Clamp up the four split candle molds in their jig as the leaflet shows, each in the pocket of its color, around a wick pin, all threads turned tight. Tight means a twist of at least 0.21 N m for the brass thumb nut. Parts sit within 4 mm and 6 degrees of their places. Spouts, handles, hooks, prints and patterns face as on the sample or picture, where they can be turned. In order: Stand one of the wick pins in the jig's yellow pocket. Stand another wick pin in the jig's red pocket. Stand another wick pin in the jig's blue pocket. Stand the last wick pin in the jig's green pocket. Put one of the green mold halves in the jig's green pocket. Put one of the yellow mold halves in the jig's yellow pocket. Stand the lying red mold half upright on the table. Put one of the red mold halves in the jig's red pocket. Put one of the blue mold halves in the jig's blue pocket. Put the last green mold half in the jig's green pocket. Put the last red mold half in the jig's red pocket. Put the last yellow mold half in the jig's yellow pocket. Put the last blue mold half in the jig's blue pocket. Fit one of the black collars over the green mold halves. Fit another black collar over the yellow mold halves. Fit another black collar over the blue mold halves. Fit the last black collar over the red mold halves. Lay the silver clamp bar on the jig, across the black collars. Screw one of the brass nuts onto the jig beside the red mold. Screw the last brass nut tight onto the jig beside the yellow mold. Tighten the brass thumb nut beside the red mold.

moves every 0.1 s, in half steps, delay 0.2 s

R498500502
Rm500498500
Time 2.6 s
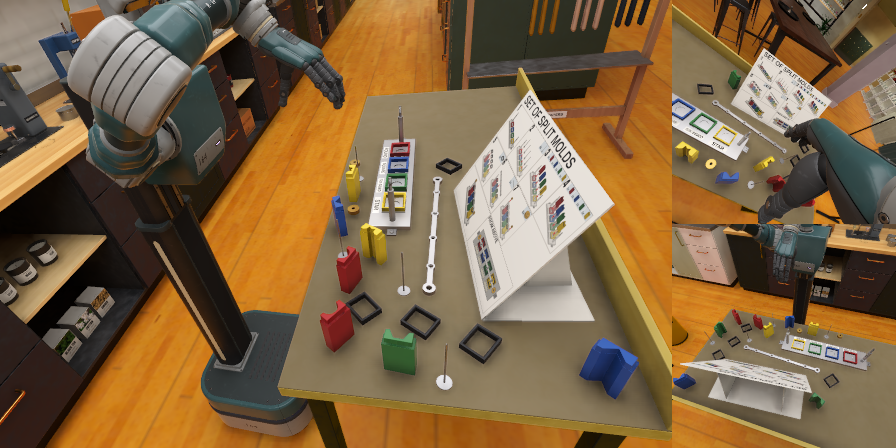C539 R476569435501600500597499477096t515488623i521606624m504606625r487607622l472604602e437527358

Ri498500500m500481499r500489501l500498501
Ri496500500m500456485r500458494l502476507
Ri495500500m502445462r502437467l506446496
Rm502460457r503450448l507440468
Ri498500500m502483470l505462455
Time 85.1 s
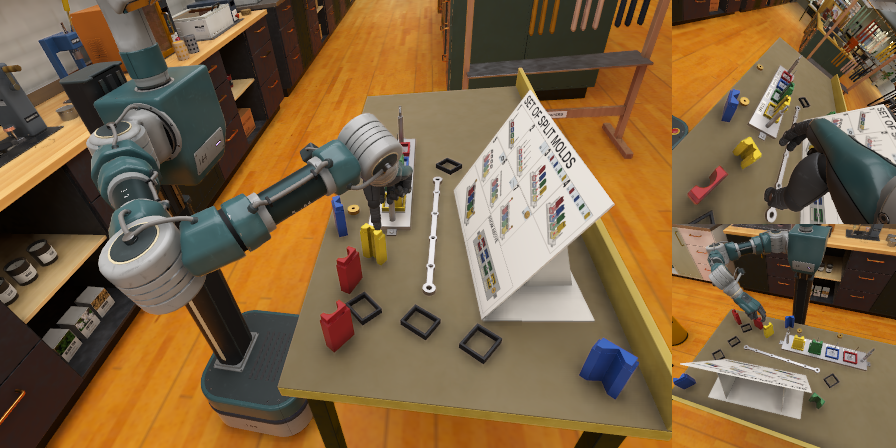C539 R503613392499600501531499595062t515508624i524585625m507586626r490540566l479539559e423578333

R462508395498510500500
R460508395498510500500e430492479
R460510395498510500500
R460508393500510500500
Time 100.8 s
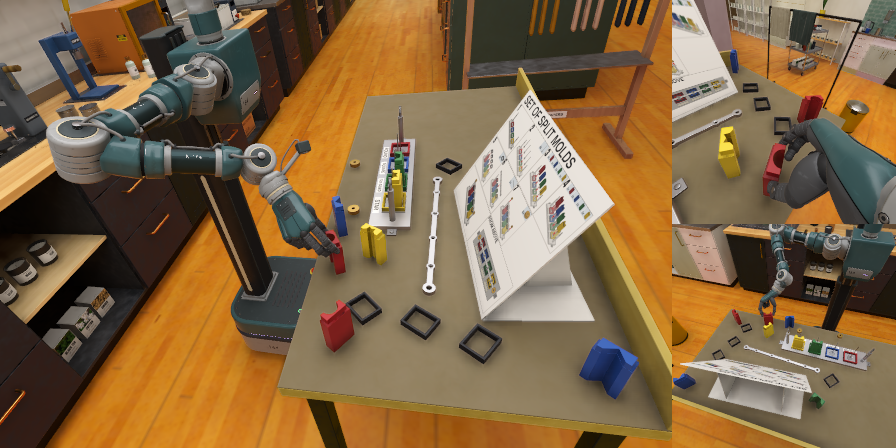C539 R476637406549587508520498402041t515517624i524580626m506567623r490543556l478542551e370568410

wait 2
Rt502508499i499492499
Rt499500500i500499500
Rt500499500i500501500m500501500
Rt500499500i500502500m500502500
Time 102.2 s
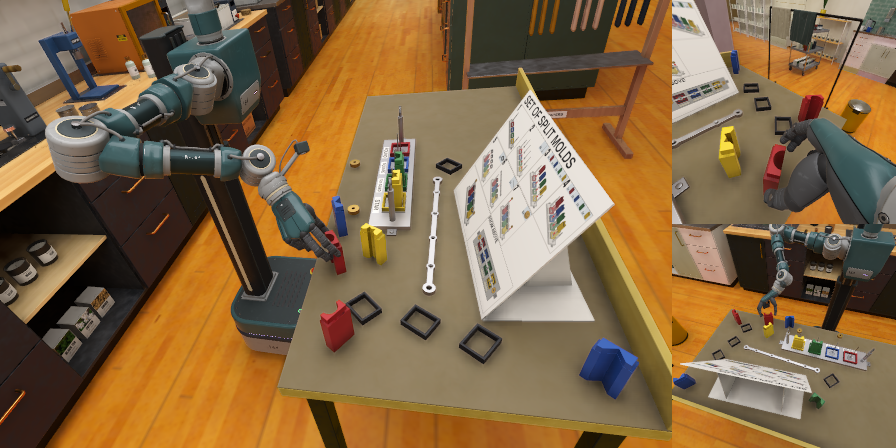C539 R476637406550586509521498402066t515506624i524590626m506586626r490540562l478540555e370567410

hold
Rr500500502l500500502
Rr500500502l500500502
Rt500502500m500498500r500500502
R498486502i500501500m500499500
R500472500500502500500t500508500i499498500m500496500r500500499l500500499
R501458492498508502500t500501500i500498500m501499500r500500501l501500500
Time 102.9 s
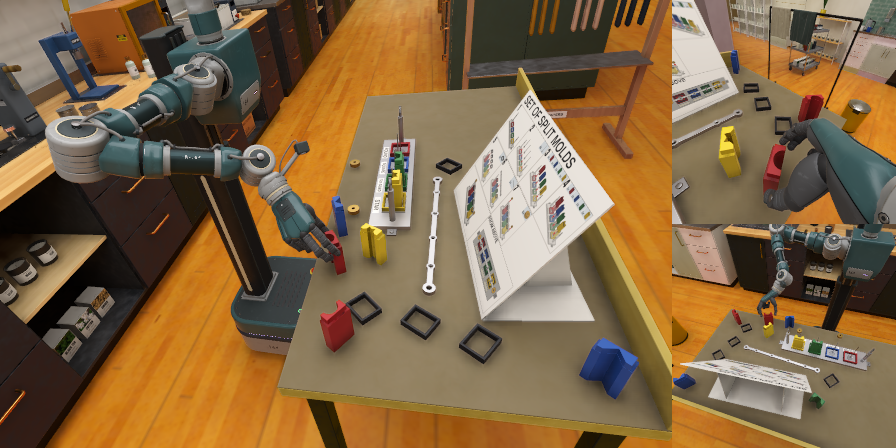C539 R476637406550586509521498402065t515507624i524587626m506587625r490540565l479539559e370567410

R502454480499516508500t500505500i500498500m500497500r499500500
R503452458499528514500t500497500m500501500r500500501l500500501
R505454437500540520500
R510462419502550526500
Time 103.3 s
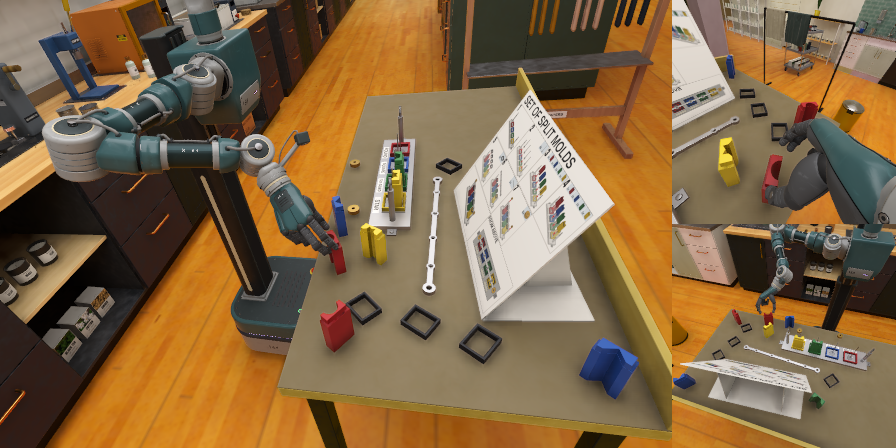C539 R476629403547588505513498401058t515511625i524586626m506584625r490540566l479539559e371568410

R511470407504558530500
R512478399508564531500
R510486397510564531500e615532485
R510496399512562529500e620524495
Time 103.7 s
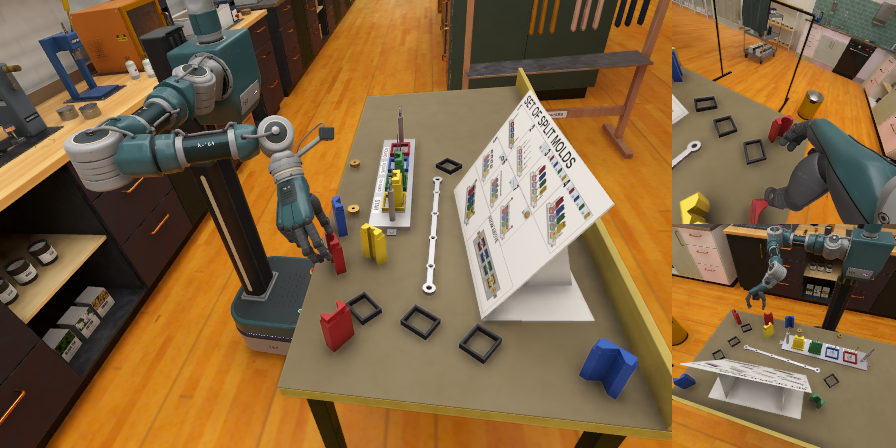C539 R477622385530595493478500402062t515508625i524586626m506585625r490540566l479539560e387575406

R508502401512560527500e619522505
R506516417514552521500e613518509
R503528434511542517500e599514514
R501530456507528510500e567516515
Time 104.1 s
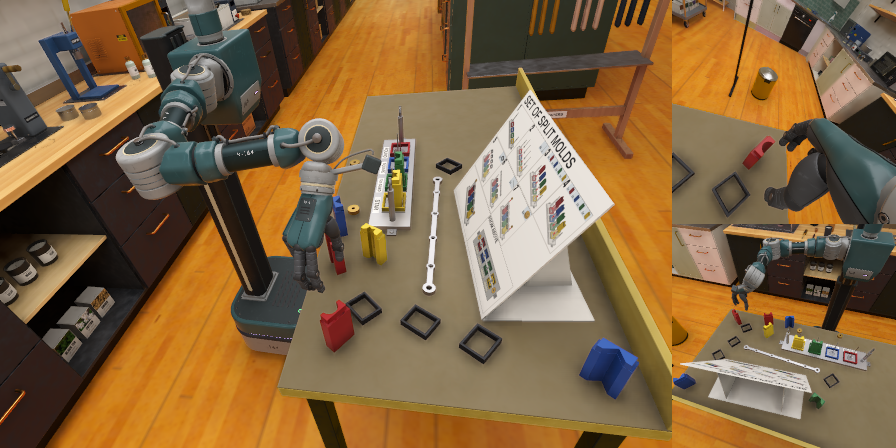C539 R479622365508600495440501420062t515508625i524586626m506585625r490540566l479539560e410579406

R498528476502516506500e545512511
R495520490e522508504
hold
hold
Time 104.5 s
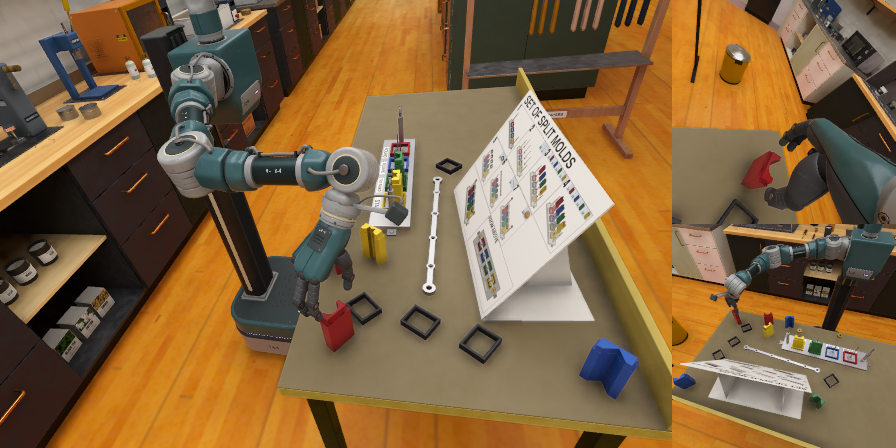C539 R480628357501600500427501432062t515508625i524585626m506585625r490540566l479539560e420581408

hold
R500508502500500500500
R500518502
R498530502
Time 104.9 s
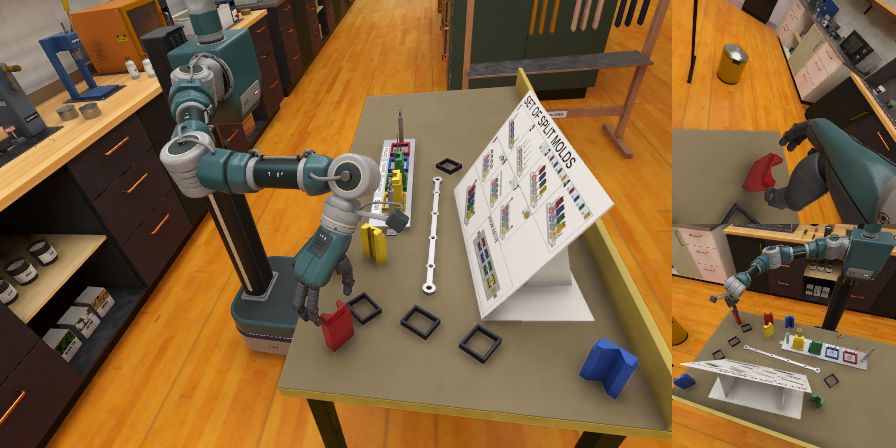C539 R479629357501600500427500432062t515508625i524585626m506585625r490540566l479539560e420582408

R496534504
R498530504
R498522504
R498512502
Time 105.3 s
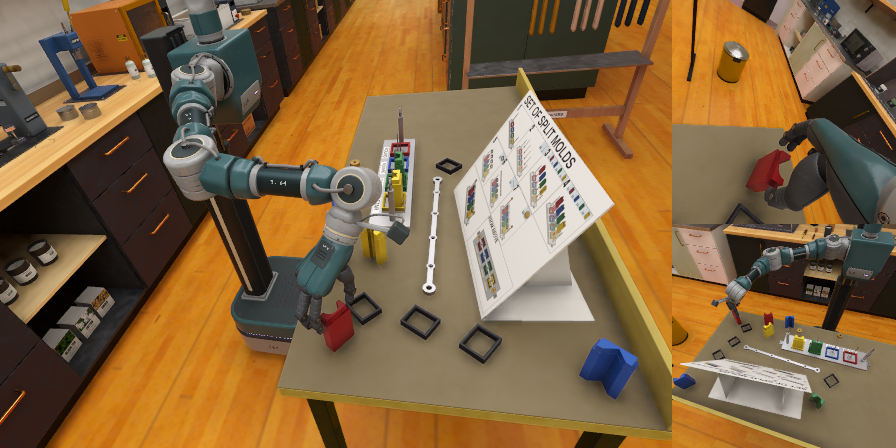C539 R480636357501600500427500432062t515508625i524585626m506585625r490540566l479539560e420584409

hold
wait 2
R498500504t500505500i500496500m500494500
R498502504t500510500i500491500m500490500
Ri500490500m500495500
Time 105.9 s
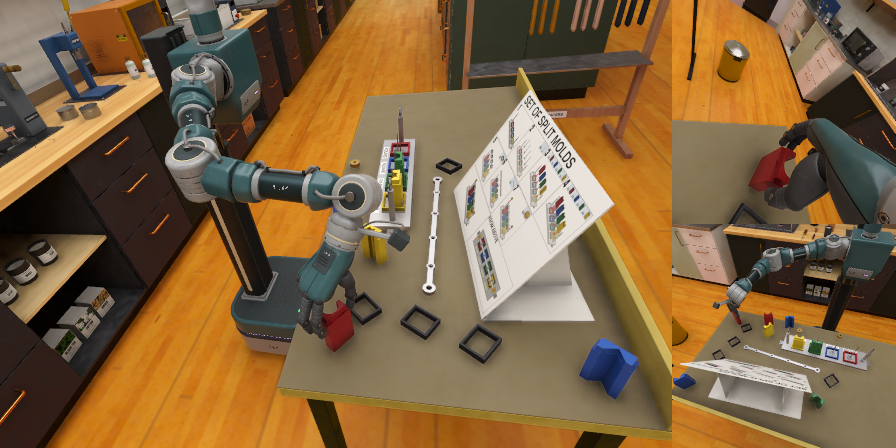C539 R480638357501600500427500432062t515508625i524585626m506585625r490540566l479539560e420585409

Rt500499500i500496500m500495500
Rt500504499i500498499m500497499
Rt501515498i499493499m500492498r500500498l500501498
Rt502526495i499489498m500489497r500500497l501500497
R498496502t502527495i499488498m500488497l501501497
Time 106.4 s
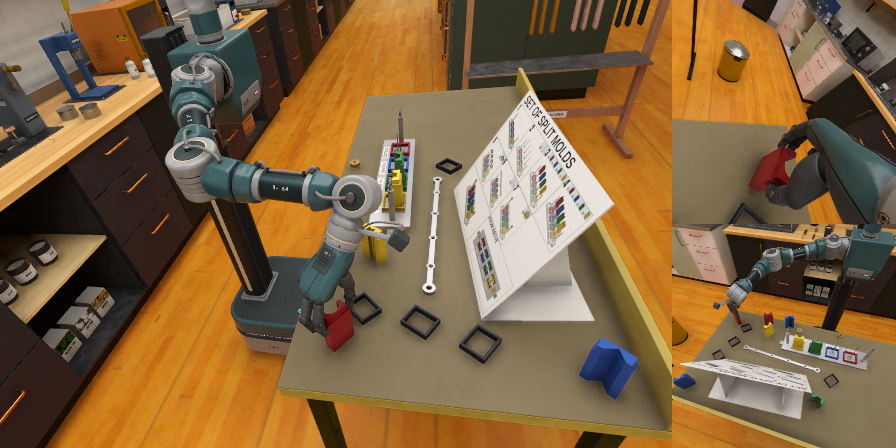C539 R480638357501600500427500432050t515513624i524578626m506578625r490540566l478539559e420585409

R498488502t502528495i499486498m500486497r500500497l501501497
R498478502r500500497
R498464504r500500497l500500498
R498458504t502526495r500500497l500500498
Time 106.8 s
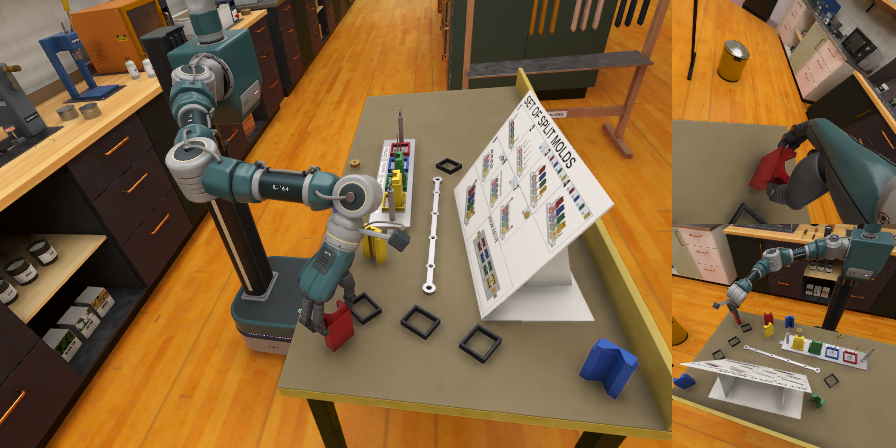C539 R480637357501600500427500432048t515514624i524578626m507578625r490540562l479540555e420584409

R498466504t501525495i499488498m499487497l500500498
Rt501524495m499488497r500501497l500501498
Rt501523496i499489498l500501498
hold
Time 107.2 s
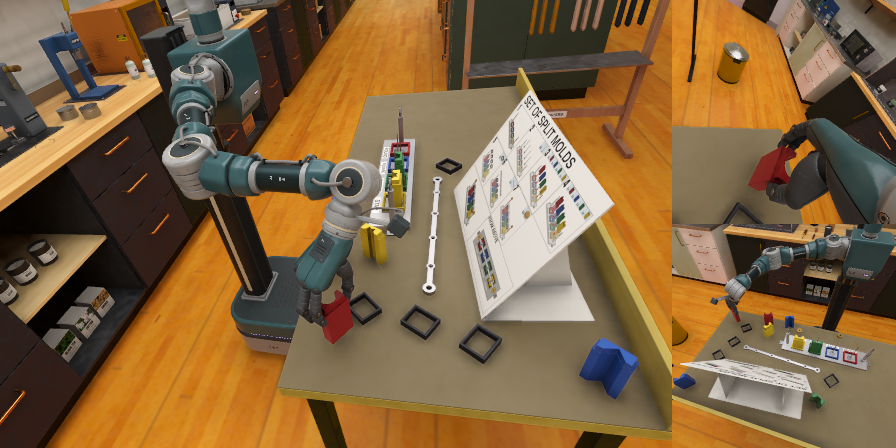C539 R480631357501600500427500432048t515514624i524578626m506578625r490541558l479541553e420583408

Rt502522496m500489497r499501499l500501499
R499492510
R502484526500498500500
R510470547500496500500t501523496r500501499
R516456573500492500500
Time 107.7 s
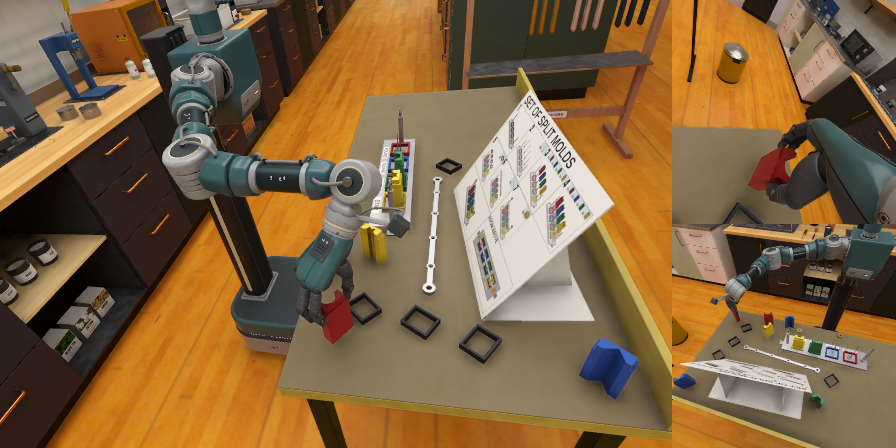C539 R480631358501600500427500432048t516514625i524578625m506578625r490542557l478542551e419582408

R521448589500490500500e496474496
R521446595500490500500e500450496
R521446597500490500500
R524446600500490500500
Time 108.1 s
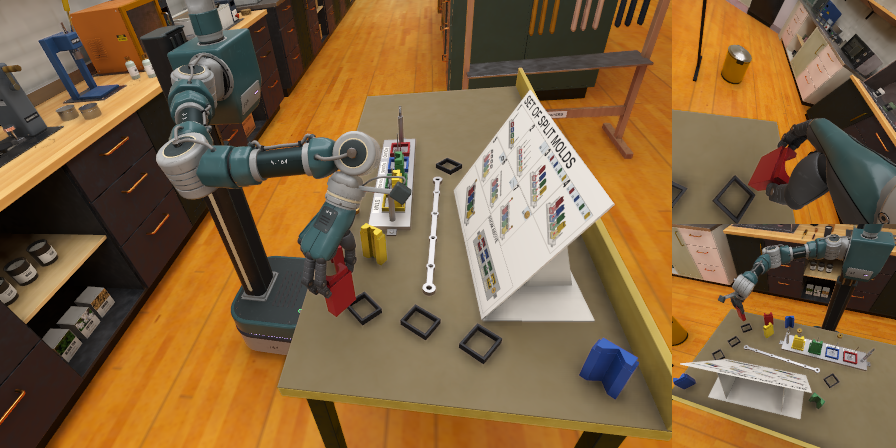C539 R483622372501600499431500428048t515514625i524578625m506578625r490542556l478542551e418577408

R524448604502490500500e517414509
R524450606502490500500e525410516
R524452606502490500500e528422520
R526456608500490500500e536436523
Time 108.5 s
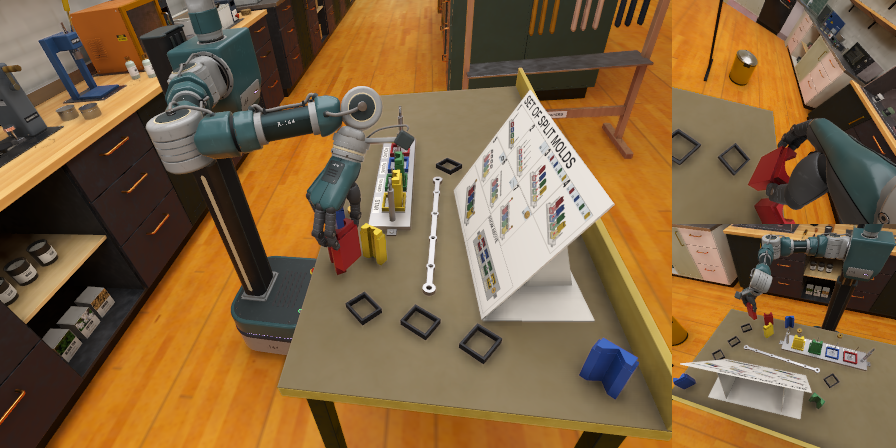C539 R488612391501600499436500423048t515514625i524578625m506578625r490542556l478542551e421561409

R528460608500490500500e540442527
R529466610502490502500e549448532
R531468612502490502500e551454536
R531472612502490500500e555454542
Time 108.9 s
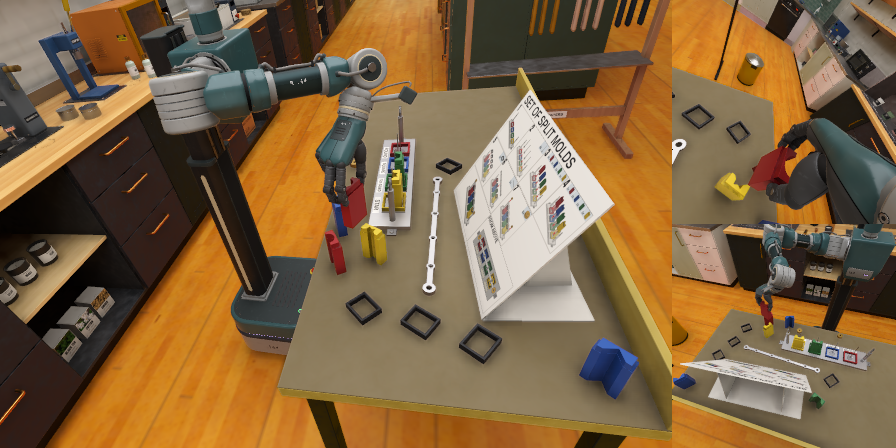C539 R493604412501600498442499419048t515514625i524578625m506578625r490542556l478542551e429549414

R533474612500490500500e556440554
R533476612500492500500e557436564
R535478614500492500500e560444570
R537482612502492500500e558452574
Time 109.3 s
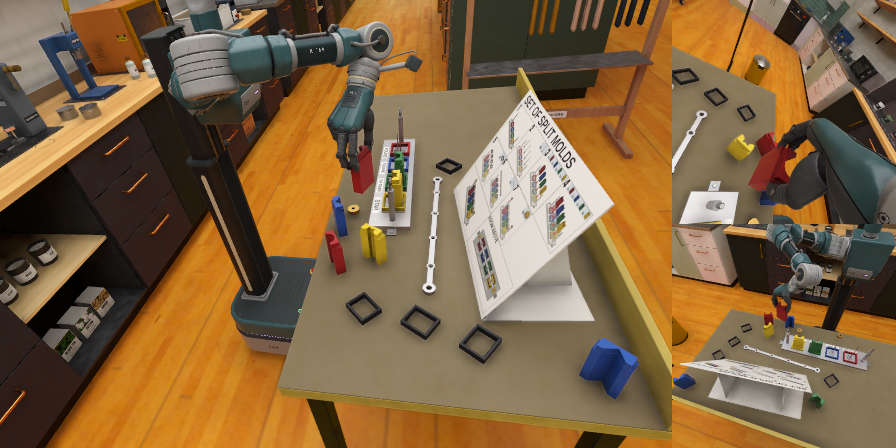C539 R499599434500600498447499415048t515514625i524578625m506578625r490542556l478542551e440538425

R536484610502492500500e558464574
R536486610502492500500e556464582
R539486611502490500500e555472586
R541486611500490500500e555482586
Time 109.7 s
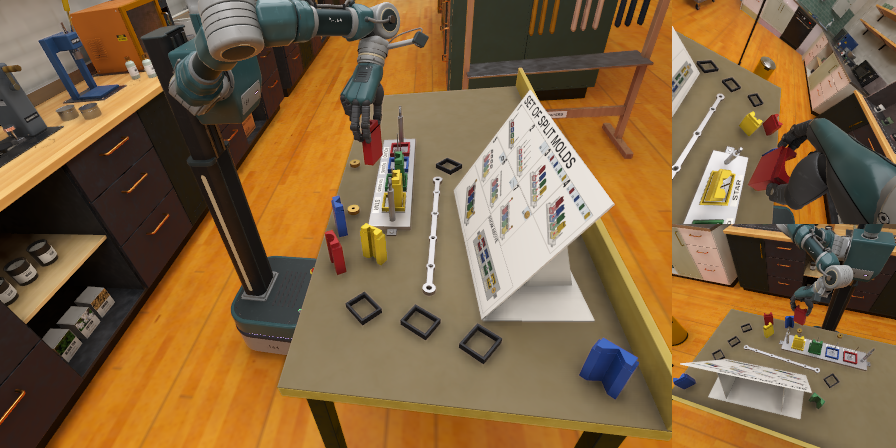C539 R507596457500600499452499412048t515514625i524578625m506578625r490542556l478542551e452529440

R539490611500492500500e549484593
R539494611500492500500e546488597
R538496609500492498500e543498595
R541498611502490498500e545514589
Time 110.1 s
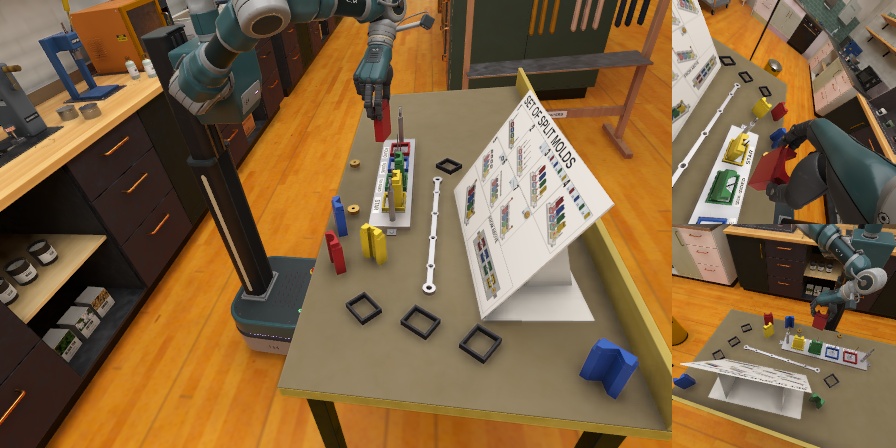C539 R515595479500600499457499410048t515514625i524578625m506578625r490542556l478542551e462525460

R540502609502490500500
R540508607500488500500e548546581
R538514601500488500500e551566568
R535524590500488500500e546576557
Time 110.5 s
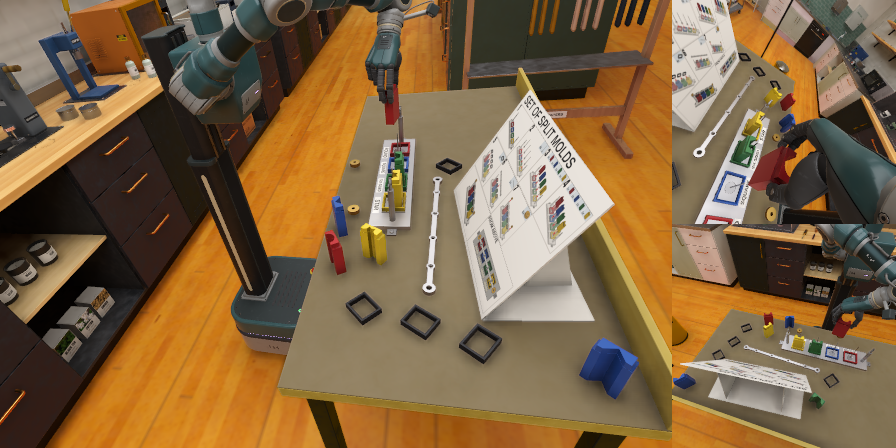C539 R523595501500600499464499407048t515514625i524578625m506578625r490542556l478542551e470530477

R528532572500488500500e536570547
R520538553500488498500e527560534
R513542535500490498500e522556520
R506548520500492498500e517550507
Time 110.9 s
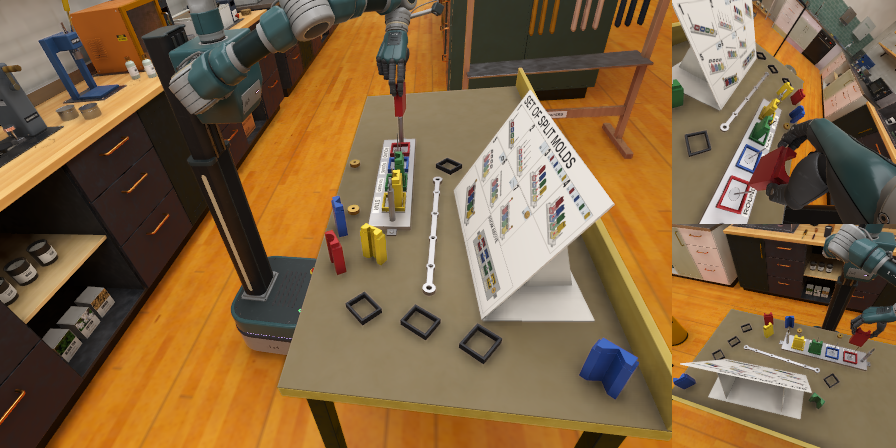C539 R530600518499600499472499404048t515514625i524578625m506578625r490542556l478542551e478543487

R503554508500492500500e514550497
R500556502502492500500e513550489
R498556500502494500500e511552485
R496554500500494498500e509550487
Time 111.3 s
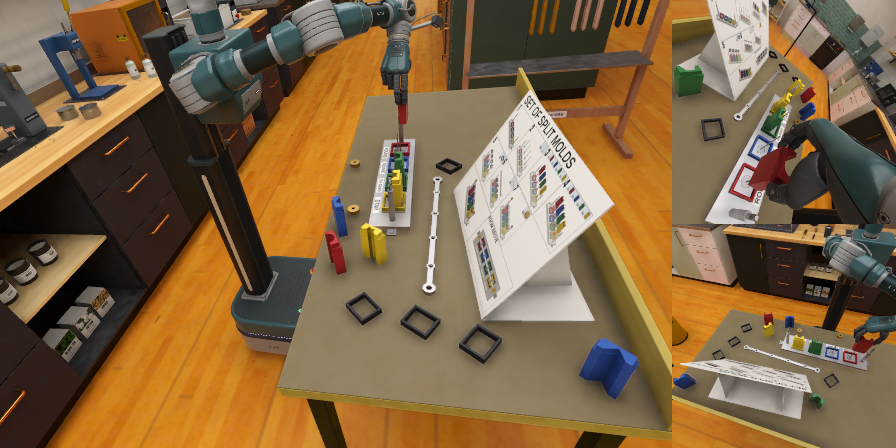C539 R532611521500600499478499403048t515514625i524578625m506578625r490542556l478542551e481553487

R496554500e507550491
R496554500e506548494
R496550500500498500500e506550496
R498542500e504544498
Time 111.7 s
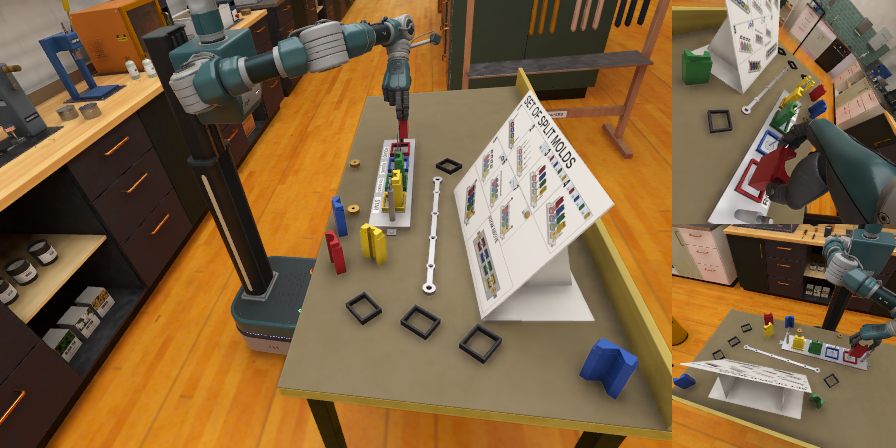C539 R532622521500600499481500402048t515514625i524578625m506578625r490542556l478542551e483563485

R498534500
R498526500
R496520502
hold
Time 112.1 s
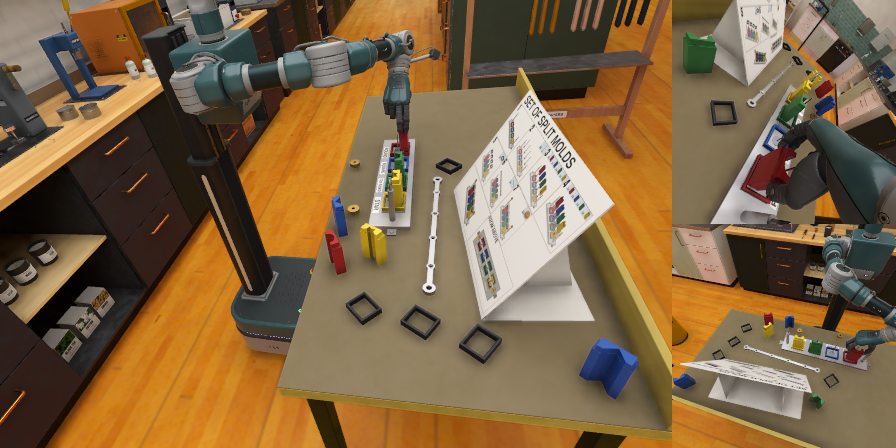C539 R532631521500600500482500402048t515514625i524578625m506578625r490542556l478542551e483570484

hold
hold
R500498500
hold
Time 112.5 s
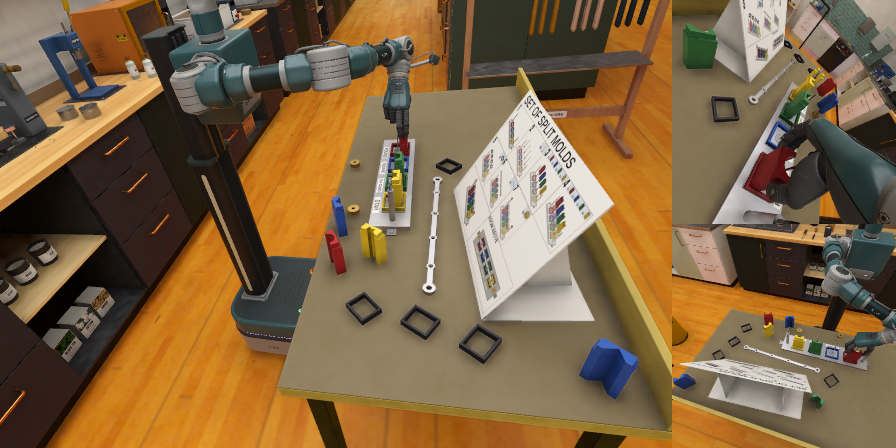C539 R531633521500600500482500402048t515514625i524578625m506578625r490542556l478542551e483571485

R500500500
hold
hold
hold
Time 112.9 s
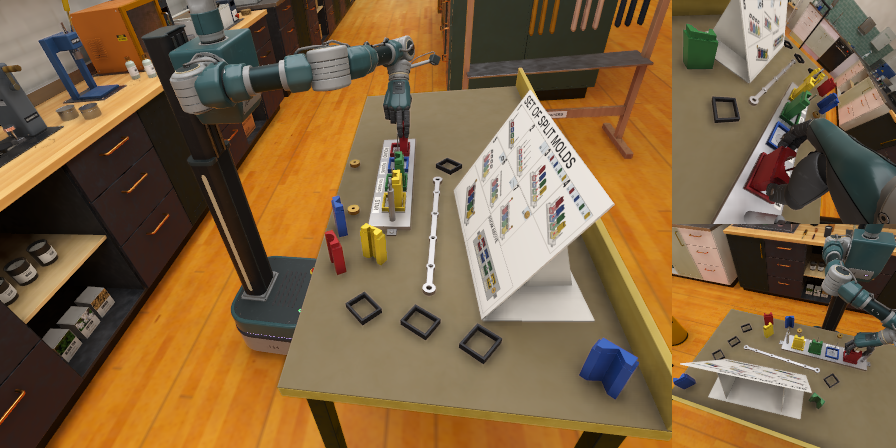C539 R532633521500600500482500402048t515514625i524578625m506578625r490542556l478542551e483571485

hold
hold
R498500500
hold
hold
Rt502524496m499488497
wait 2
R498500500t501512499i499494500m500494499
Rt500501500i501500500m501500500
Rt500499500i500501500m500501500
R498502502t500499500i500502500m500502500
Rt500499500i500502500m500502500
Rt500498500i500503500m500503500
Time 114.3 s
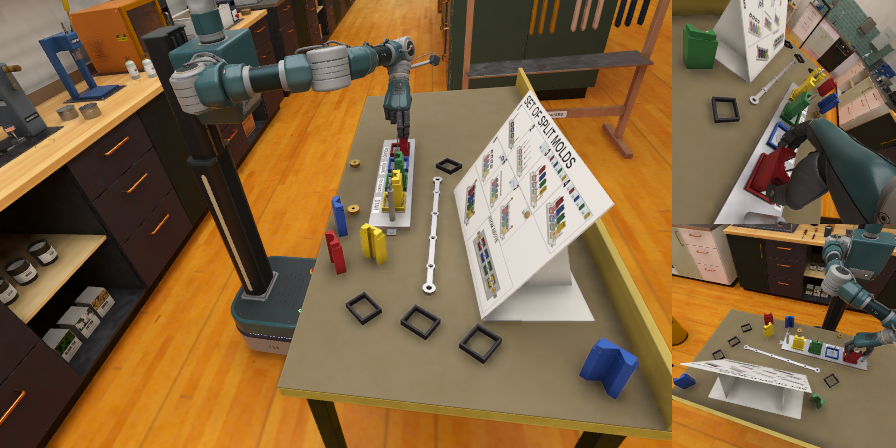C539 R532633521500600500482500402052t515512625i524579626m506579625r490542556l478542551e483571484

Rt500495500i500505500m500505500r500500503l500498502
Rt500496500r500499504l500499503
Rt500498500r500497504l501498505
R496496500r500499505l500499504
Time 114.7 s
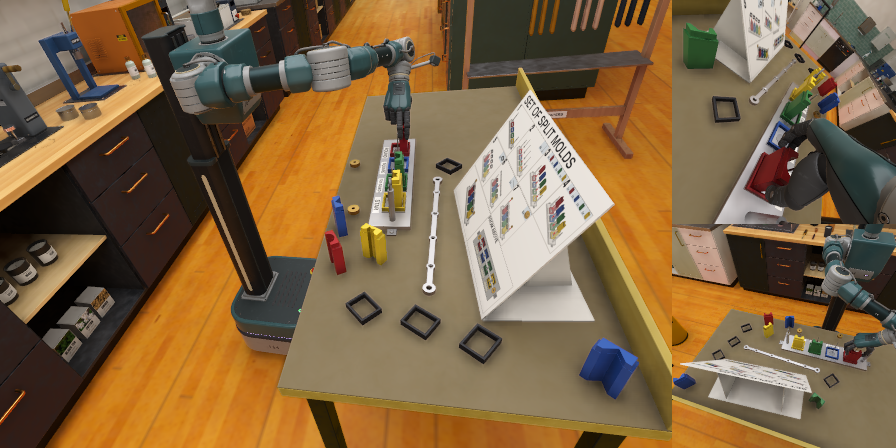C539 R532634521500600500482500402061t515508625i524584626m506584625r490542558l478541553e483571485

R496484500l500500503
R496468498r500500504l500500502
R493446492r500500502
R487430481500498500500r500500502l501500501e492446473
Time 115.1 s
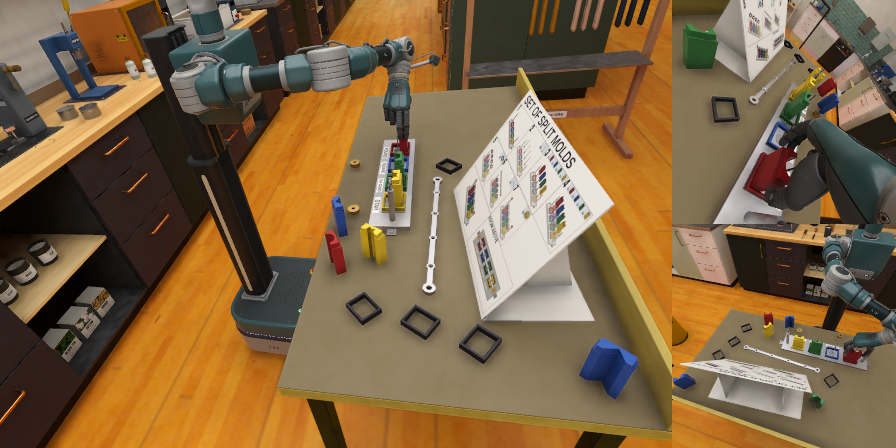C539 R532632521500600500482500402062t515508625i524585626m506585625r490541563l478540557e483570484

R473426462500494500500l501500501e484422453
R460432443500492500500e473404436
R448448426500492500500l500499501e462402427
R443466414500490500500e450400426
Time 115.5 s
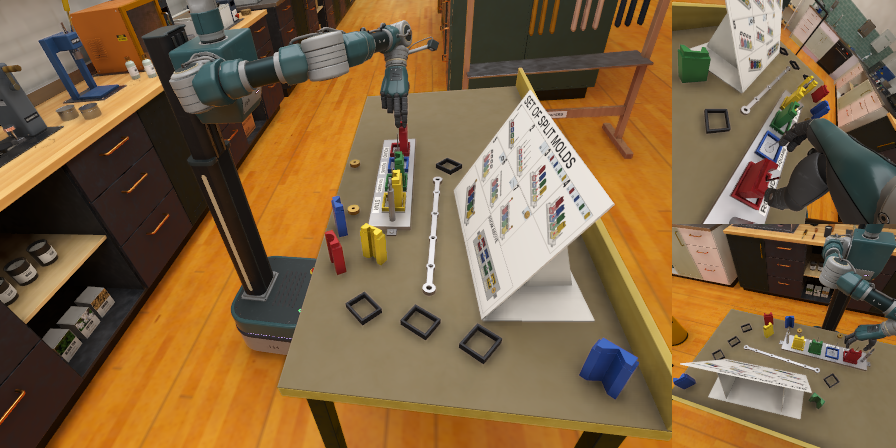C539 R528619516501600500484500401062t515508625i524585626m506585625r490541565l479540559e480556475

R441484408500488500500e446420422
R439492408500488502500e442434424
R439498410500488502500e442450424
R439500410500488500500e440468420
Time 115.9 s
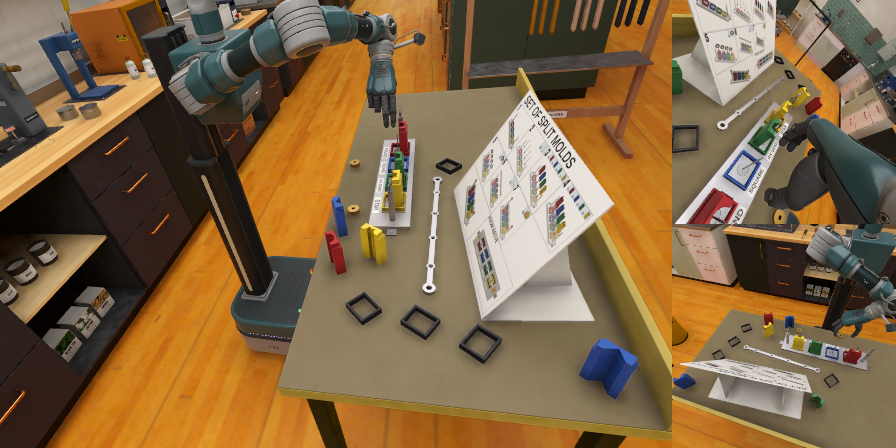C539 R517613498501600500492500400062t515508625i524585626m506585625r490541566l479539559e470538459

R441504410498488500500e437484415
R441506408498488500500e433496415
R441508410498488500500e429512409
R441508410500488500500
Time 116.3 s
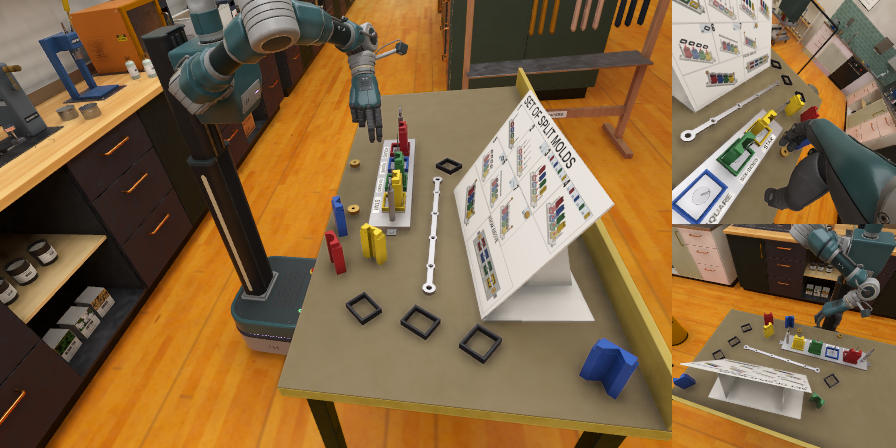C539 R506614479501600499500499400062t515508625i524585626m506585625r490541566l478539559e457534442

R441512410500488500500
R441514410500488500500
R441520412498488500500
R443526414498488500500e400556425
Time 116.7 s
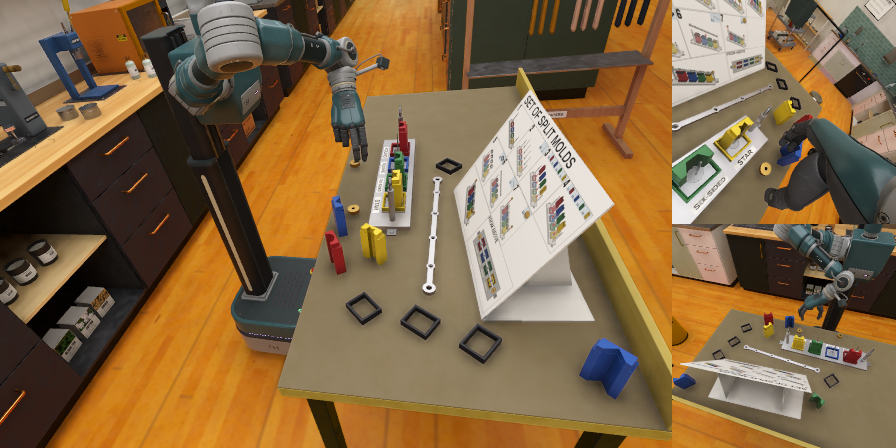C539 R494616460501600500509500400062t515508625i524585626m506585625r490541566l479539559e439538425

R448538422498490500500e404578431
R455548433500492500500e413584444
R471546456498494500500e443570464
R484536479e470550480
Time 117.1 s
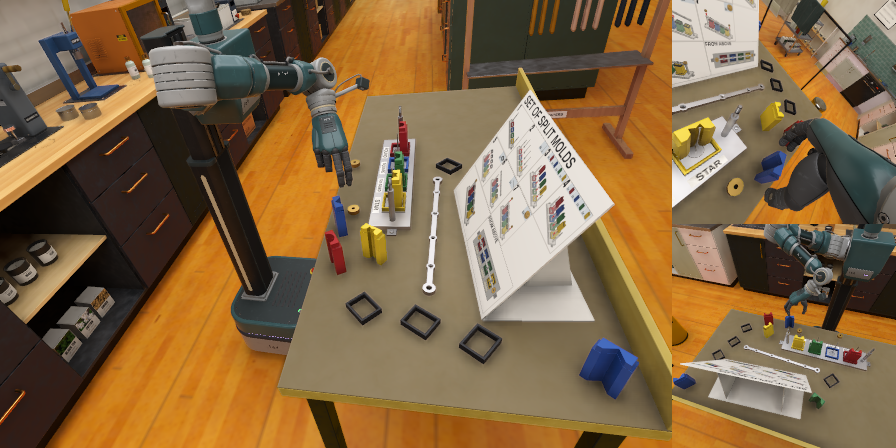C539 R484622443501600500517500401062t515508625i524585626m506585625r490541566l479539559e421551411

R494520494
hold
hold
hold
